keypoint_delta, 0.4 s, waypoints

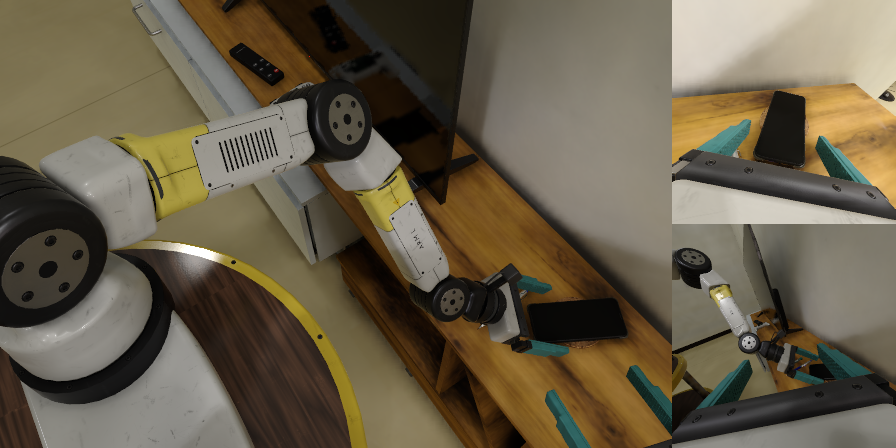R 282 810 226, -28 28 92, 96 7 27, 110. L 307 1028 417, 81 58 5, 6 0 -100, 110. Camera 1523, -7 85 53, 100 8 0

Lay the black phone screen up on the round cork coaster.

R500500500500500500500500500 L450449497
